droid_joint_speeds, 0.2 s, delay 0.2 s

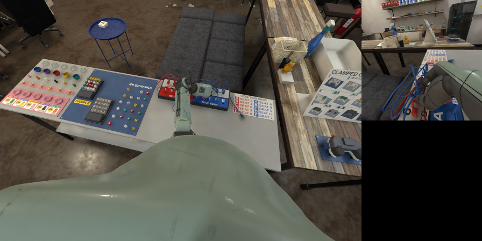R joints -13 27 65 -47 -73 127, 777 1 61, 63 -2 -78, -6 -100 -2, 3, tips 17 40 148, 22 73 150, 8 51 86, -13 49 76. Torso joints 616. Base. Camera 92 15 847, 45 10 -88, 23 -97 0

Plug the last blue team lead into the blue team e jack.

[0.01, -0.09, 0.23, 0.01, 0.03, -0.13, 0.90, 0.006, -0.005, 0.000, 0.005, -0.014, 0.000, -0.002, 0.003, 0.006, 0.000, 0.000, 0.000, 0.001, 0.000, 0.000, 0.00]
